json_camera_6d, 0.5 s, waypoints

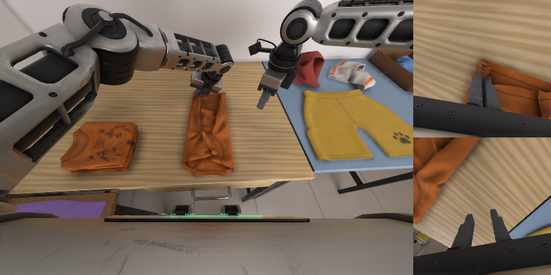R 186 -118 450, 0 52 85, 57 -70 43, 31. L -37 -187 593, -38 20 90, 92 13 36, 4. Base. Head 0 58. Camera 1233, 0 -53 -85
{"right": {"position": [0.186, -0.118, 0.450], "rotation": [-0.825, -0.482, 0.295, 0.565, -0.702, 0.432], "gripper": 0.031}, "left": {"position": [-0.037, -0.187, 0.593], "rotation": [0.052, -0.971, 0.233, 0.924, 0.135, 0.357], "gripper": 0.004}, "base": [0.000, 0.000, 0.000], "head": [0.002, 1.014]}

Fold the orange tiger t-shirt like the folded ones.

{"right": {"position": [0.186, -0.118, 0.450], "rotation": [-0.825, -0.482, 0.295, 0.565, -0.702, 0.432], "gripper": 0.031}, "left": {"position": [-0.040, -0.185, 0.596], "rotation": [0.060, -0.971, 0.232, 0.910, 0.149, 0.387], "gripper": 0.006}, "base": [0.000, 0.000, 0.000], "head": [0.002, 1.012]}
